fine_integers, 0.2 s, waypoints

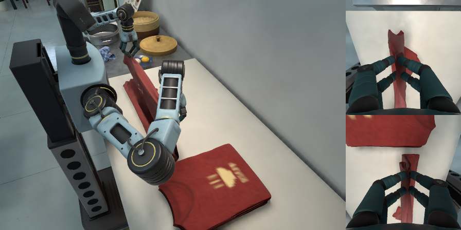R 307 -252 993, 0 0 -100, -100 1 0, 1, tips 18 1 127, 19 18 129, -19 17 128, -19 0 126. L 308 328 993, 0 0 -100, 100 0 0, 1, tips 18 -5 127, 19 -22 129, -19 -16 128, -19 1 125. Base. Camera 63 -820 1595, 29 68 -68, 92 -40 -1
30736,-25199,99308,-22112,22252,24,135,1848,93,12740,1857,1848,12885,-1857,1711,12838,-1857,3,12562,30764,32814,99336,22216,22211,-23,103,1842,-511,12735,1857,-2235,12930,-1857,-1600,12779,-1857,137,12493,0,0,0

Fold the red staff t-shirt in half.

32141,-25188,98072,-22113,22239,4,0,1849,2356,11129,1857,-1867,10579,-1857,-1703,10733,-1857,2763,10332,32270,32817,98090,22207,22204,-24,0,1837,-2613,11103,1857,1673,10766,-1857,1509,10877,-1857,-2442,10493,-12,0,0
